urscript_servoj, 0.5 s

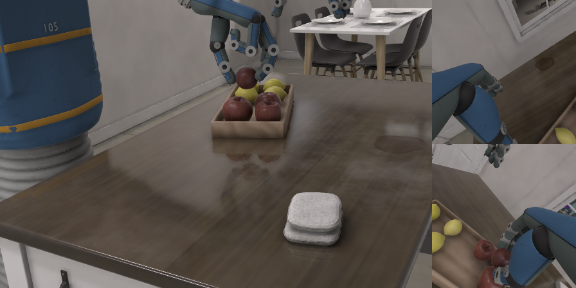R joints 140 -23 14 96 35 5 -32, 758 44 141, 16 -9 -98, 92 39 12, 47, tips 27 37 198, 42 110 200, 11 110 199, -19 69 90. L joints 134 36 39 90 98 43 -132, 813 325 261, 0 0 -100, -100 0 0, 154, tips 27 17 196, 37 -167 198, 7 -168 200, -22 -169 194. Torso joints 331. Camera 1364 -1112 429, -49 80 -34, 86 50 -6
servoj([2.4489, -0.4080, 0.2483, 1.6814, 0.6065, 0.0925, -0.5542]) # right
rq_move(178) # right
set_thumb([0.027, 0.037, 0.198]) # right
set_index([0.042, 0.110, 0.200]) # right
set_middle([0.011, 0.110, 0.199]) # right
set_ring([-0.019, 0.069, 0.090]) # right
servoj([2.3413, 0.6363, 0.6814, 1.5766, 1.7017, 0.7577, -2.3034]) # left
rq_move(0) # left
set_thumb([0.027, 0.017, 0.196]) # left
set_index([0.037, -0.167, 0.198]) # left
set_middle([0.007, -0.168, 0.200]) # left
set_ring([-0.022, -0.169, 0.194]) # left
set_torso([0.331])

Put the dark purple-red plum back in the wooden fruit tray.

servoj([2.4444, -0.4326, 0.2660, 1.6299, 1.4578, 0.0617, -1.3305]) # right
rq_move(202) # right
set_thumb([0.028, 0.047, 0.197]) # right
set_index([0.041, 0.104, 0.199]) # right
set_middle([0.011, 0.107, 0.198]) # right
